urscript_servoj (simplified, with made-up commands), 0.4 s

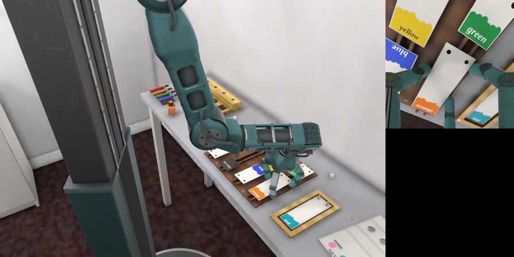R joints -7 6 77 37 -101 66, 367 102 19, 0 0 -100, 54 -84 0, 70, tips 0 -43 153, 38 22 152, -38 22 153. Torso joints 821. Base. Camera 151 -603 752, -5 81 -58, 100 2 -5
servoj([-0.1261, 0.1095, 1.3450, 0.6372, -1.7553, 1.1534])
rq_move(134)
set_thumb([0.000, -0.043, 0.153])
set_index([0.038, 0.022, 0.152])
set_middle([-0.038, 0.022, 0.153])
set_torso([0.821])
set_base([0.000, 0.000, 0.0000])

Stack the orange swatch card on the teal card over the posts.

servoj([-0.0733, 0.0431, 1.5230, 0.6318, -1.7822, 1.1070])
rq_move(137)
set_thumb([0.000, -0.042, 0.153])
set_index([0.037, 0.022, 0.152])
set_middle([-0.036, 0.021, 0.153])
set_base([0.000, 0.000, -0.0002])
